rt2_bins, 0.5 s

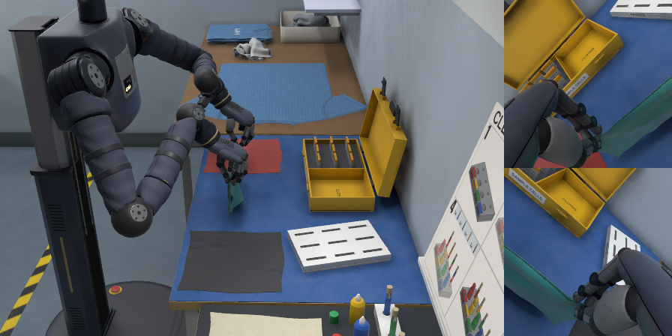R 409 -85 135, 0 0 -100, 99 13 0, 0, tips 15 32 124, 25 46 124, 6 47 125, -10 43 56, -22 42 51. L 410 124 133, 0 0 -100, -99 14 0, 0, tips 15 -33 124, 23 -46 124, 6 -44 124, -10 -43 56, -22 -42 51. Base. Camera 583 -1496 946, -8 87 -48, 100 8 -1

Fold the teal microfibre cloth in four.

0 118 129 112 128 128 130 255 128 128 128 128 128 128 128 128 128 128 128 128 128 128 128 119 127 113 128 130 126 255 128 128 128 128 128 128 128 128 128 128 128 128 128 128 128 128 128 128
